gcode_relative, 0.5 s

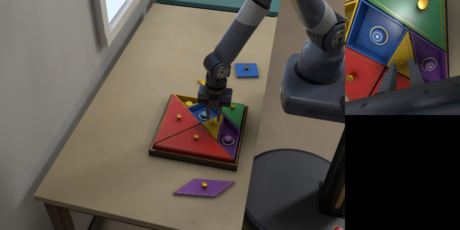R 389 240 82, 0 -1 -100, -100 -6 0, 25. Base. Camera 232 1281 1075, 21 -70 -68, -96 -27 -2

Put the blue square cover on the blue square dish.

G91 G1 X-18.7 Y-106.0 Z14.2 A0.1 B0.1 C1.2 S35.8
